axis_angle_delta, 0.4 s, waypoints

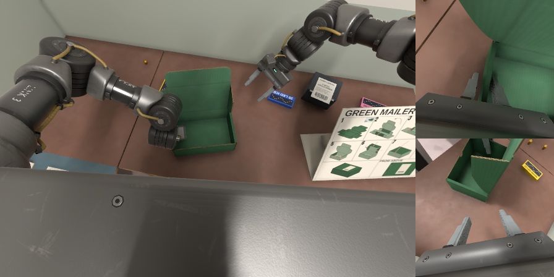R 567 -137 163, -17 51 -85, 71 66 25, 63. L 434 162 47, 45 8 -89, 17 -99 0, 28. Base. Camera 111 5 742, 41 2 -91, 6 -100 0

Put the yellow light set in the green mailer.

right position: 2.7 -5.3 -2.2; rotation: -0.06 -0.48 0.88 39.9; gripper: 7.1
left position: 1.6 4.6 5.7; rotation: 0.05 0.23 -0.97 3.1; gripper: 4.1
base: 0.0 0.0 0.0
